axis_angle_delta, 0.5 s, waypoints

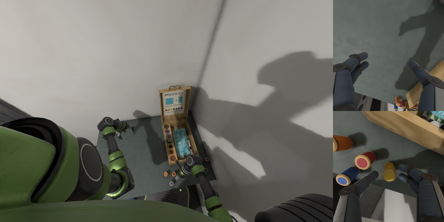R 234 -70 44, 0 0 -100, 77 -64 0, 43, tips 0 -31 145, 12 30 147, -12 30 147. L 406 406 167, 0 0 -100, 73 -68 0, 89, tips 0 53 146, 12 -53 147, -12 -52 147. Base. Camera 103 17 1016, 56 12 -82, 22 -98 0

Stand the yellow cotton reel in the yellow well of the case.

right position: 0.1 0.0 0.0; rotation: 0.32 -0.67 -0.66 0.1; gripper: 3.4; thumb: 0.0 0.4 0.0; index: 0.0 -0.5 0.0; middle: 0.0 -0.5 0.0
left position: 0.0 0.0 0.0; gripper: 8.9; thumb: 0.0 0.0 0.0; index: 0.0 0.0 0.0; middle: 0.0 0.0 0.0
base: 0.0 0.0 0.0
